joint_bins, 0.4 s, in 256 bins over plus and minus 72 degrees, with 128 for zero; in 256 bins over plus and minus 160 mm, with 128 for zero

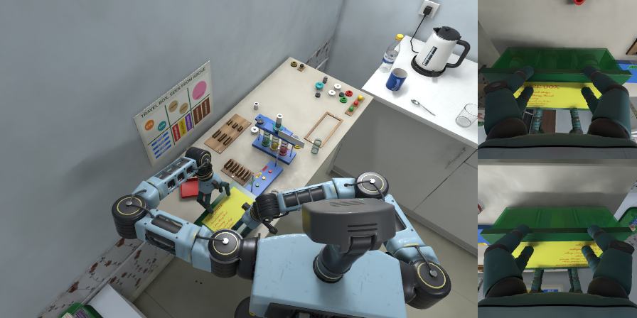R joints 83 -12 -103 94 -112 66 141, 298 210 98, 14 30 -94, -88 48 2, 85, tips 20 -49 131, 19 52 131, -19 49 131, -19 -48 131. L joints 81 82 -97 110 -77 78 -6, 369 332 99, -18 -27 -95, 87 -50 -2, 73, tips 19 46 132, 19 -43 131, -19 -48 132, -19 49 132. Torso joints 820. Base. Camera -184 178 1190, 57 7 -82, 15 -99 1

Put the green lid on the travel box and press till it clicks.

126 127 126 126 127 127 127 186 128 128 128 128 128 128 128 128 128 128 128 128 126 127 127 126 127 126 127 185 128 128 128 128 128 128 128 128 128 128 128 128 128 128 128 128
